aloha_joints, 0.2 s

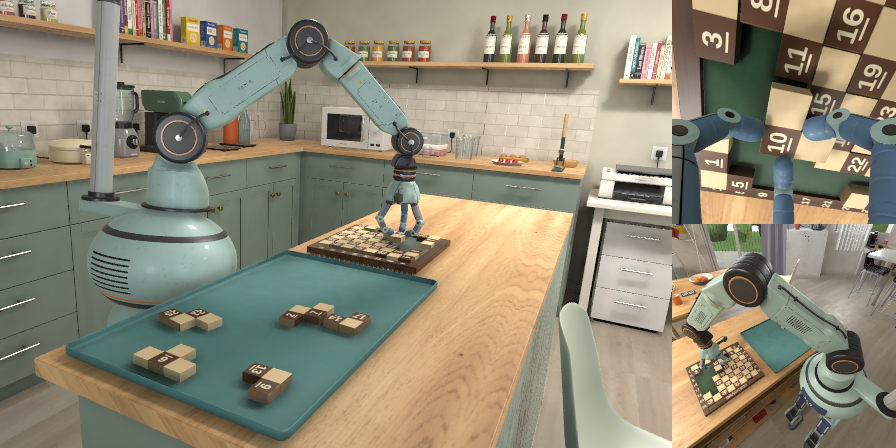R joints 52 42 90 8 44 -130, 329 -442 898, 0 0 -100, 30 95 0, 36, tips 0 -26 132, 23 13 133, -22 12 133. Torso joints 291. Base. Camera -940 -890 1245, 87 44 -24, 46 -89 5
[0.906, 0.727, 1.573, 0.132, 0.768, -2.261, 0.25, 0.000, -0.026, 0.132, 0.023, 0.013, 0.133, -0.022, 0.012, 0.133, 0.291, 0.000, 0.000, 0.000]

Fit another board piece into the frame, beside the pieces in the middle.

[0.909, 0.738, 1.565, 0.146, 0.773, -2.274, 0.15, 0.000, -0.024, 0.131, 0.017, 0.009, 0.130, -0.016, 0.010, 0.130, 0.291, 0.000, 0.000, 0.000]
